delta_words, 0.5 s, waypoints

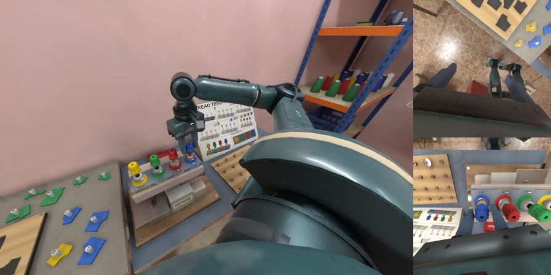R -61 318 363, 0 100 0, -72 0 -69, 38. L -436 228 -158, 0 100 0, 63 0 78, 110. Base. Head -51 37. Camera 1339, 0 60 80, 100 0 0

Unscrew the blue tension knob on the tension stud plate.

R right 0 cw 63 L right 0 E501500
